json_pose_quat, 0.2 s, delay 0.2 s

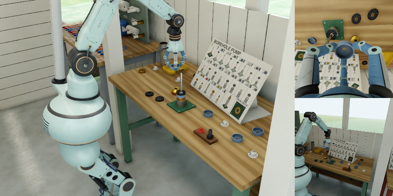R 461 -59 224, 0 1 -100, 54 84 1, 46, tips 0 -29 146, 28 16 146, -28 16 146. Base. Camera -421 -1302 880, 43 76 -49, 86 -52 -6
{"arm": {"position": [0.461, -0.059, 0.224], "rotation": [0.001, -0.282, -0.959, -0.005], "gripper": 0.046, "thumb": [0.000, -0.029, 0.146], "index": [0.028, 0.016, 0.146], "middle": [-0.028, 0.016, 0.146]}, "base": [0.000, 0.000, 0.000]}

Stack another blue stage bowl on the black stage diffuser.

{"arm": {"position": [0.458, -0.114, 0.236], "rotation": [-0.001, -0.282, -0.959, -0.001], "gripper": 0.031, "thumb": [0.000, -0.020, 0.144], "index": [0.016, 0.009, 0.143], "middle": [-0.016, 0.010, 0.143]}}
